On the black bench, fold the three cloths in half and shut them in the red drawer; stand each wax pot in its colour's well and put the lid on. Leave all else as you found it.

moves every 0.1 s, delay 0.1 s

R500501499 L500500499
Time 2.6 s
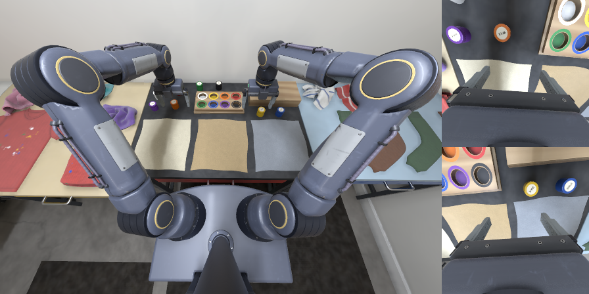C562 R541624372500600500600500499110e575540305 L447629379500600500600500499110e431540308 E501562

B498503500
B493512500
B486525500
B479536500
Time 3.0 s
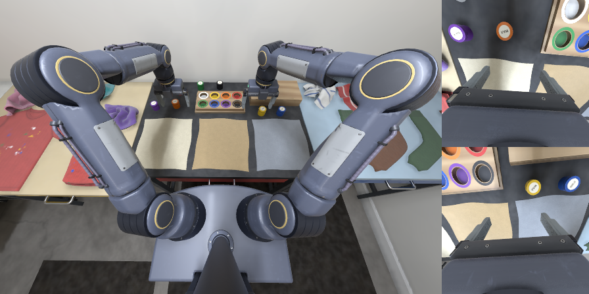C562 R541624372500600500600500499110e575540306 L447628378500600499600500499110e432540308 E501562

B474544500
L499501499 B471549500
B470552500
B470552500
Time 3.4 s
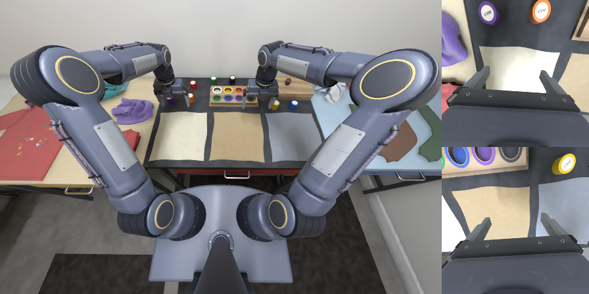C562 R541624372500600500600500499110e577540307 L447629378500600500600500499110e434540309 E501562

B472548500
B476540500
R502501500 B482531500
B488521500
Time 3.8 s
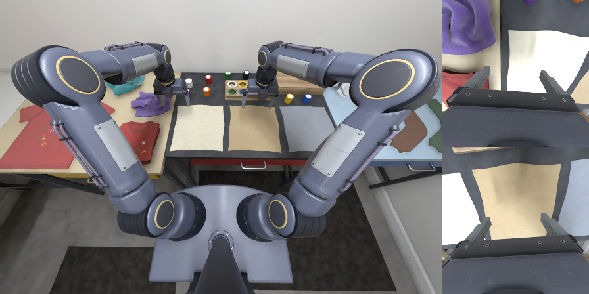C562 R541624372500600500600500499110e577540307 L447629379500600500600500499110e434540309 E501562

B494510500
hold
hold
hold
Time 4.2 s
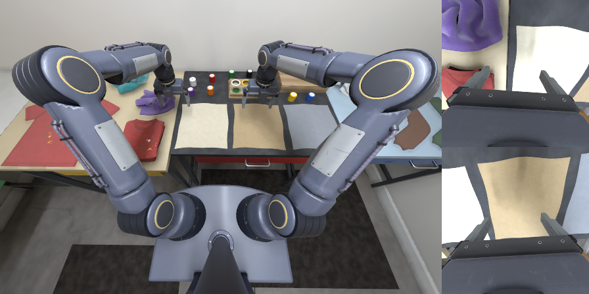C562 R541624372500600500600500499110e575540306 L447629379500600500600500499110e431540308 E501562

hold
E499500
E488500
E465500
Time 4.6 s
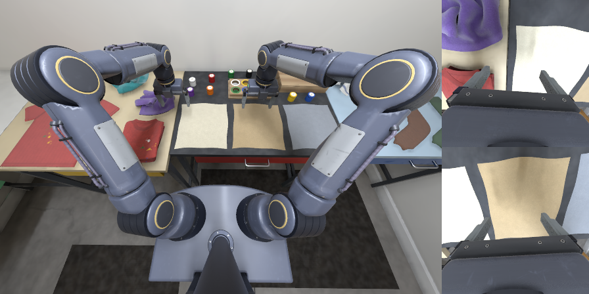C562 R541624372500600500600500500110e574540306 L447629378500600500600500500110e431540308 E500562

E435500
E405499
E379499
E359499
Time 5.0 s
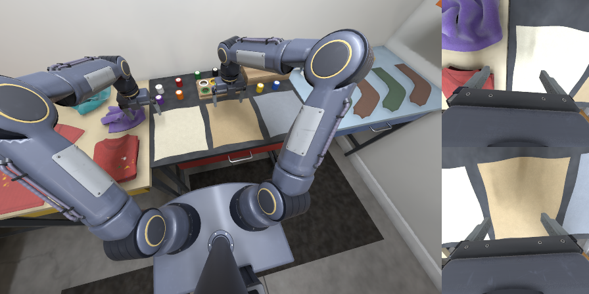C562 R500624378500600500596500529110e551540324 L408629356500600500596500529110e414540284 E483562

E346499
E342499
R501501500 E348500
E363500
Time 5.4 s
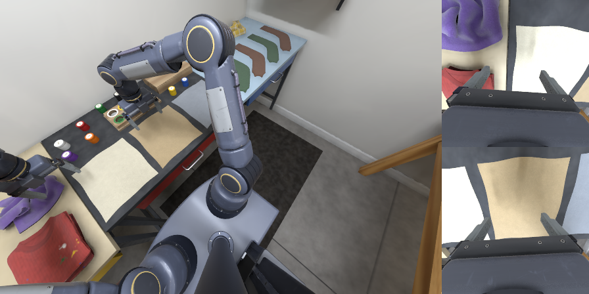C562 R413624347500600500558500582110e487540337 L354629273500600500558500582110e403540220 E445562

E385500
E413499
E446499
hold
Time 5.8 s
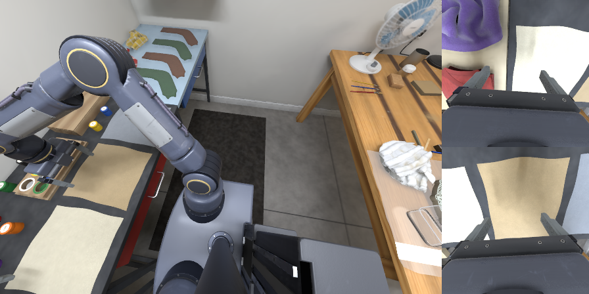C562 R371624290500600500510500599110e440540317 L355629197500600500510500599110e424540174 E416562

hold
hold
hold
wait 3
E511500
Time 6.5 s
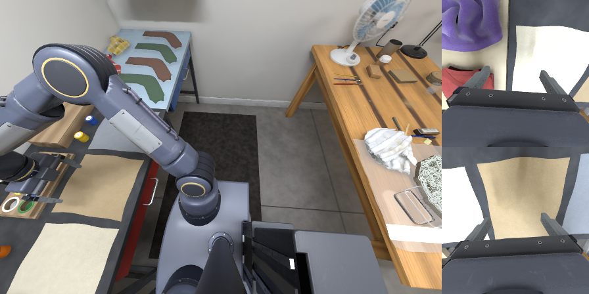C562 R369624285500600500507500600110e437540315 L357629192500600500507500600110e426540172 E414562

E532500
E562499
E593498
E620497
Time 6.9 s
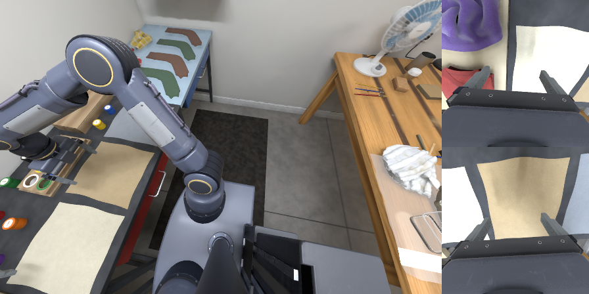C562 R379624306500600500523500597110e451540324 L351629216500600500523500597110e417540185 E423562

E642497
E654496
E658496
E652496
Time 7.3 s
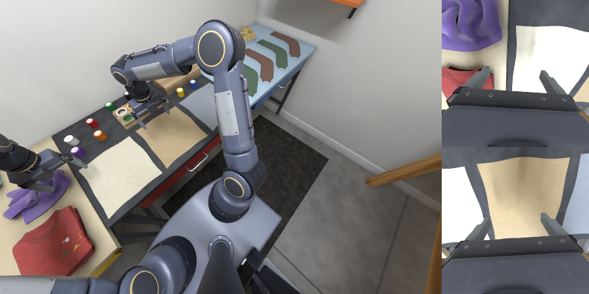C561 R441624364500600500575500566110e510540337 L366629306500600500575500566110e402540242 E459561

E638497
E615498
E587498
E554499
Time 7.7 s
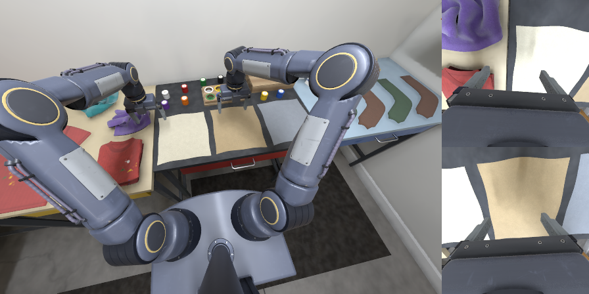C560 R521624375500600500599500514110e564541315 L427629368500600500599500514110e422541296 E492560

hold
hold
hold
hold
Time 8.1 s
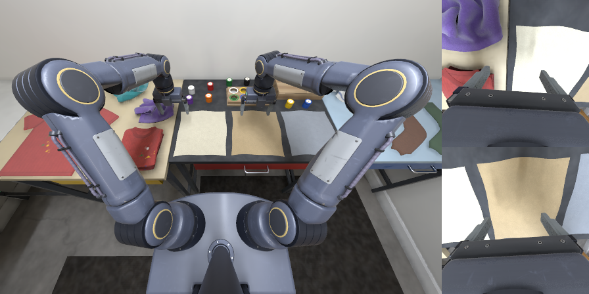C560 R540624371500600500600500500110e574541305 L446629377500600500600500500110e431541306 E500560

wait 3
B496500500
B486500500
B473501500
B462501500
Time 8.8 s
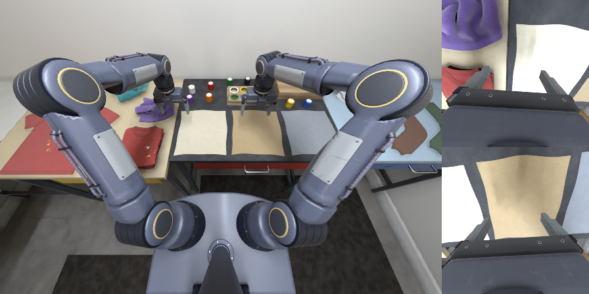C560 R540625371500600499600500500110e574541304 L446629377500600499600500500110e431541305 E500560

L500500498 B453502500
B446502501
B441502501
B436502501
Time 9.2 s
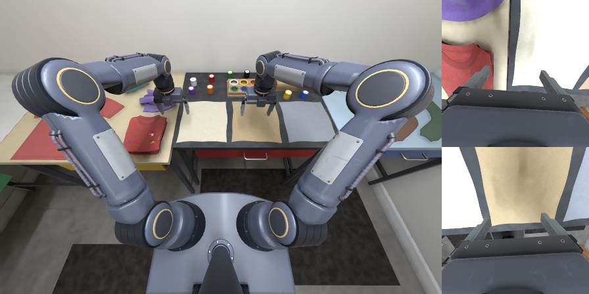C560 R540624371500600500600500500110e574540305 L446629377500600500600500500110e431541306 E500560

B436502500
B438502500
B442503500
B448502501
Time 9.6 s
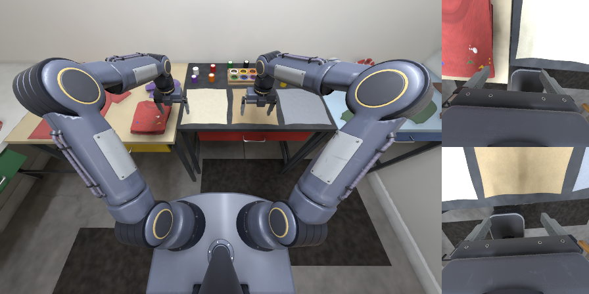C560 R540624372500600500600500500110e574541303 L446629377500600500600500500110e430541304 E500560

B455502501
B463501500
B475501500
B487501500
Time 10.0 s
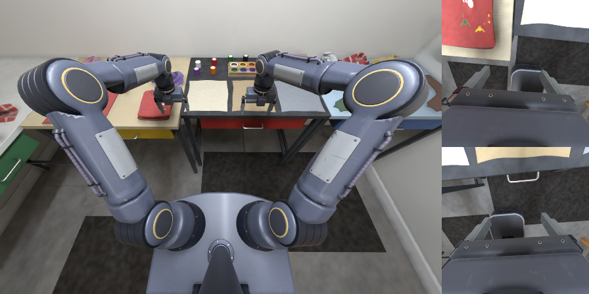C559 R540623375500600501600500500110e574541312 L446628380500600501600500500110e431541313 E500560

hold
hold
hold
hold
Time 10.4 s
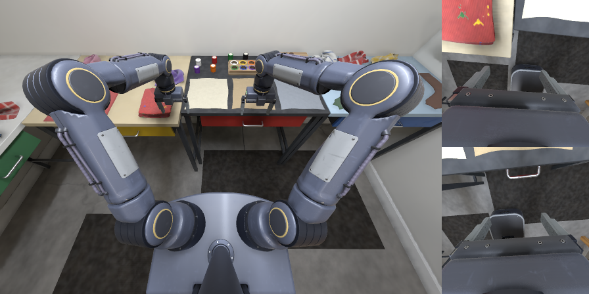C559 R540624374500600500600500500110e574542310 L446629380500600500600500500110e431542312 E500560

R501504500500497499495 L500501501
R503508500501493497489
R504510500501491496500
R504511500502490496484
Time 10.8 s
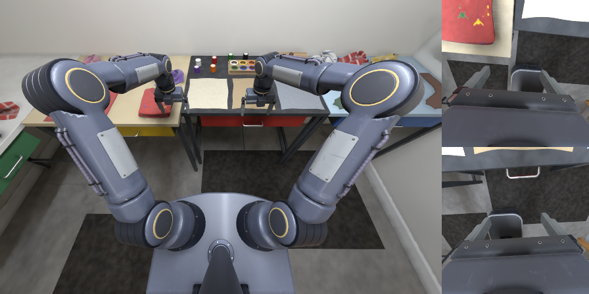C559 R541626374503600501600497507110e574542311 L446629380500600500600500500110e431542312 E500560

R504512499502489496500
R505513499502487495493
R505514499502486494500
R505514499502485494495
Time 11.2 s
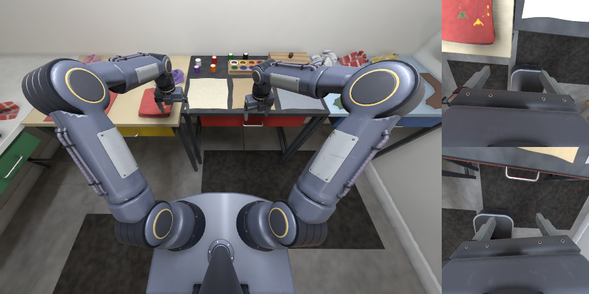C559 R543631373509599505596490525088e573542311 L446629380500600500600500500110e431542312 E500560

R506514499502485494500
R506516500503484493494
R505516500503484493500
R505516500503484494495
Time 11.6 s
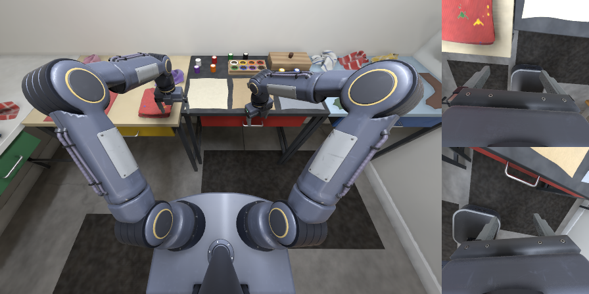C559 R545637372517598512586479546077e573542311 L446629380500600500600500500110e431542312 E500560

R506516500503484494500
R506515500503485494494
R504515500503485495500
R504514502503486496496
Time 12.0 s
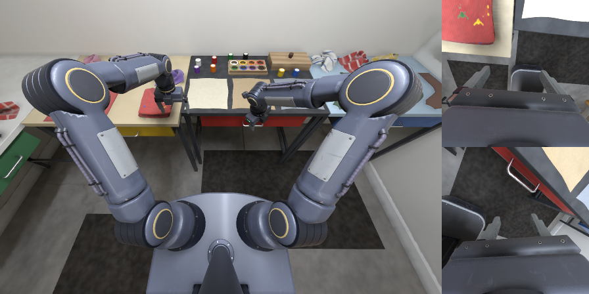C559 R548642372522595520573470562066e572542311 L446629380500600500600500500110e431542312 E500560

R504514505503487496500
R503515507504487496496
R502515510505487497500
R502515512506487497495
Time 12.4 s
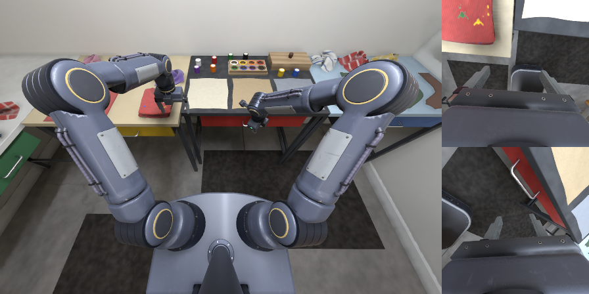C559 R549649374522592532554461575058e572543313 L446629380500600500600500500110e431542312 E500560

R502515512506487498500
R502515513507486498496e502502502
R502515514507486498500
R501515515506486498496
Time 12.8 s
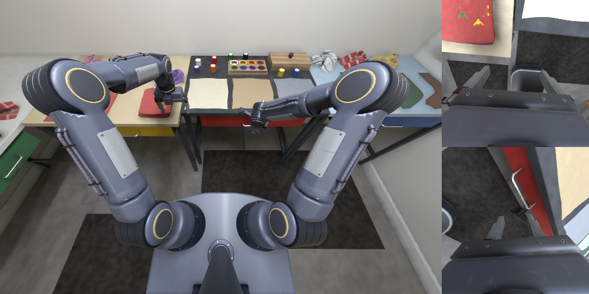C559 R550655378518588543538453580049e572545315 L446629380500600500600500500110e431542312 E500560

R501515514506487498500
R501514514507487498495
R501513513506488498500
R500513513505488498496
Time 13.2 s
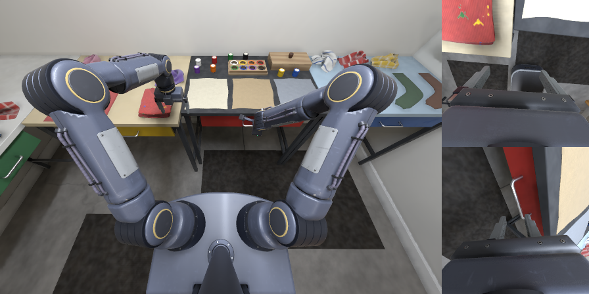C559 R551661384511583554520445581040e573549319 L446629380500600500600500500110e431542312 E500560

R500511512505489499500
R500510511505490499496
R501509510504492499500
R500507508504494499500
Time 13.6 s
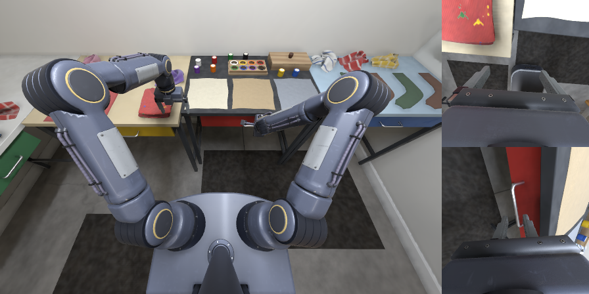C559 R550666389502578562504438578032e579556323 L446629380500600500600500500110e431542312 E500560

R500505505502496499500
hold
R500501501500500500500
R500501501
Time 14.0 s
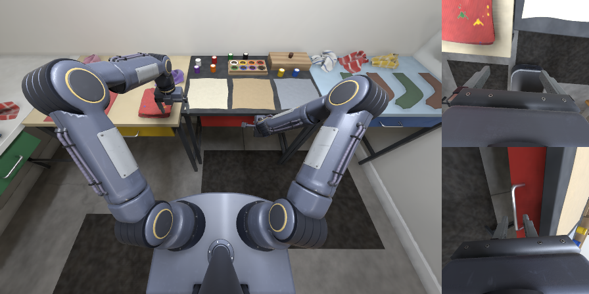C559 R551667390500577564500436577032e581558324 L446629380500600500600500500110e431542312 E500560

hold
R501504504
R501508507
R500511509
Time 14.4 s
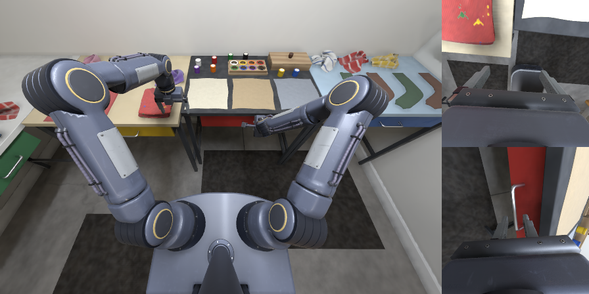C559 R551667391500577564500436577032e581558324 L446629380500600500600500500110e431542312 E500560

R499512509
R500512510
R500512510
R500511509
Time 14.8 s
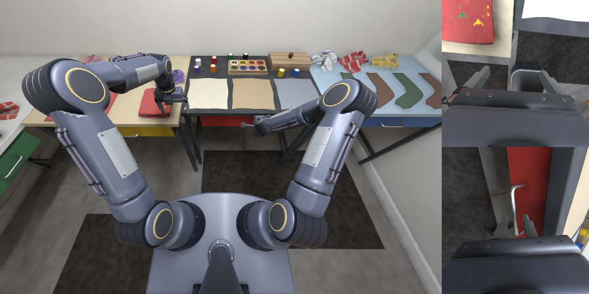C559 R551672394500577564500436577032e581563328 L446629380500600500600500500110e431542312 E500560

R500509507
R500505505
hold
hold
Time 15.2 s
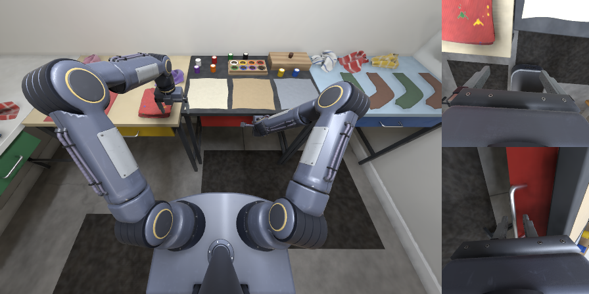C559 R551675397500577564500436577032e580566330 L446629380500600500600500500110e431542312 E500560

R500502501500500500468
hold
hold
hold
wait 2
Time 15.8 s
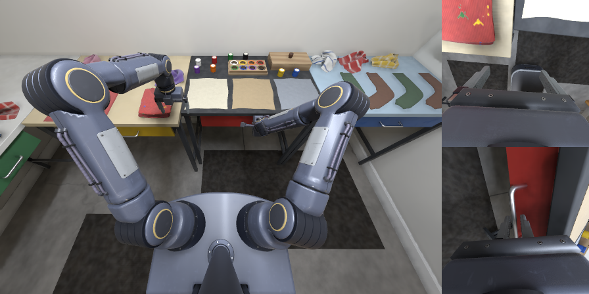C559 R551675397500577564500436577014e581566330 L446629380500600500600500500110e431542312 E500560

hold
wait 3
R500500500
R500500498
R500500494499501500500
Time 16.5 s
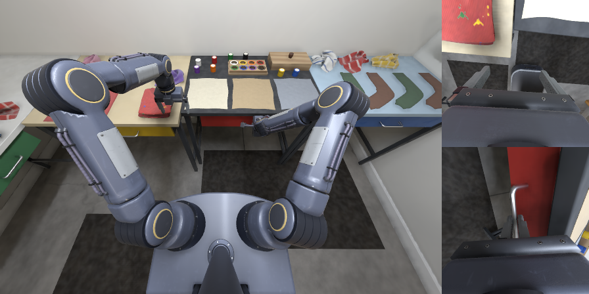C559 R551675397500577564500436577011e580566329 L446629380500600500600500500110e431542312 E500560

R500500491 L500501500
R499500487
R499500486498500500500
R499501484
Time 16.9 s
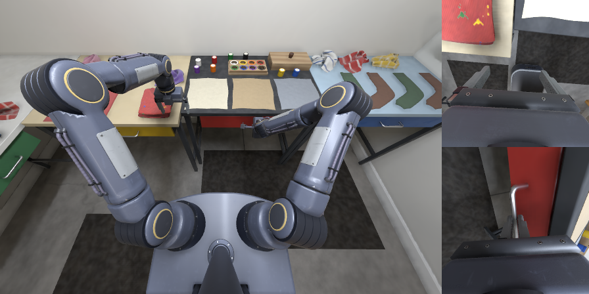C560 R551675394500577564500436577011e581566329 L446629380500600500600500500110e431542311 E500560

R499501480497500501500
R499501476496500501500
R499501475
R499501473496501501500
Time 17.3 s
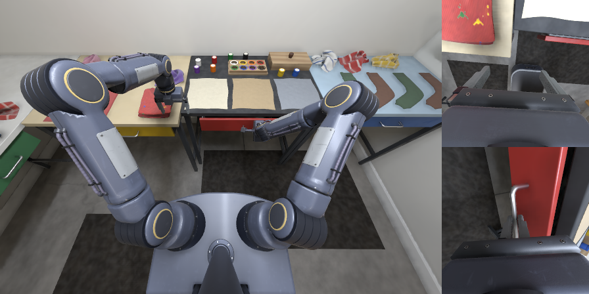C560 R551675386500579562499438579011e583564327 L446629380500600500600500500110e431542311 E500560

R499501471495501501500e502487490
R499501470496500501500e502487489
R499501469496500501500e505489489
R499501469495500501500
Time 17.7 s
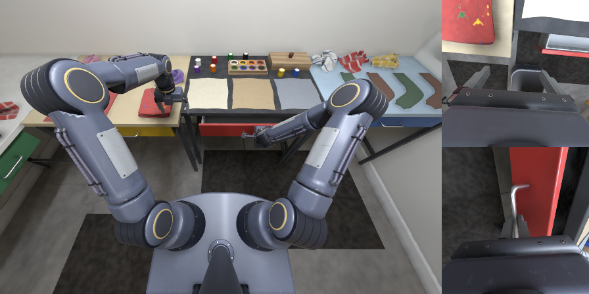C560 R551675375500581559500441581011e584561324 L446629380500600500600500500110e431541311 E500560

R499501469495501501500
R499502467495501501500
R499502467495500501500
R499502468495500501500
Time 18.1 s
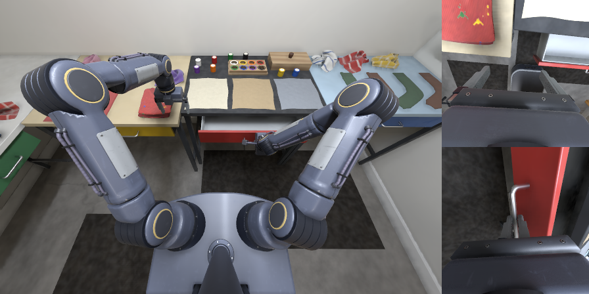C559 R551675363500584554500446584011e586558322 L446629380500600500600500500110e431542311 E500560

R499502468495501501500
R499502468495501501500
R499502468495500501500
R499502469495500501500
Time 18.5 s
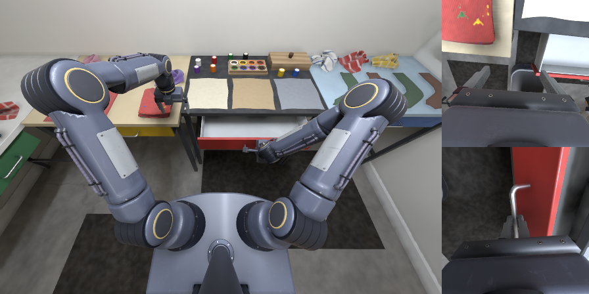C559 R551675351501586551500449586011e587557319 L446629380500600500600500500110e431542311 E500560

R499502471495501501500
R499502472495501501500
R499502474495501501500
R499502476
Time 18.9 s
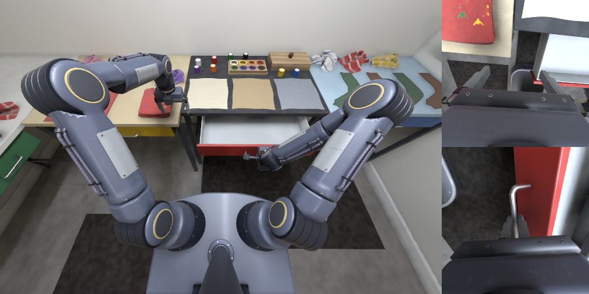C559 R551675341501588547500453588011e589556318 L446629380500600500600500500110e431542311 E500560

R499502477496500501500e500497497
R499502480496500501500e499497497
R499502483496501501500
R499502487
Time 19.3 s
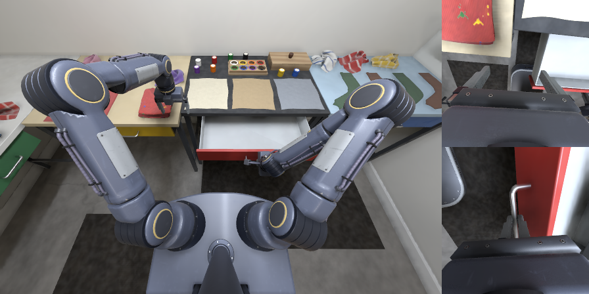C559 R551675334500589545500455589011e589556318 L446629380500600500600500500110e431542312 E500560

hold
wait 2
R499503497
R499503499498500501510
R499503499498500501503
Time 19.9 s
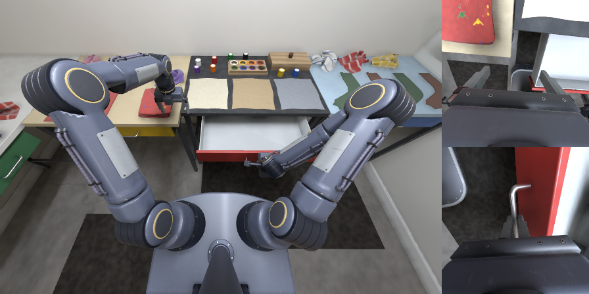C559 R551675333501590544500456590011e589556318 L446629380500600500600500500110e431542312 E500560

R499503499498501501517
hold
hold
R500501501
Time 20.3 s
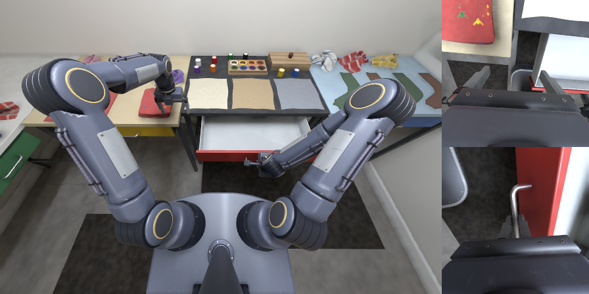C559 R551675333500590543500457590018e589556318 L446629380500600500600500500110e431542312 E500560

hold
R500501501
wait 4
R500502502
hold
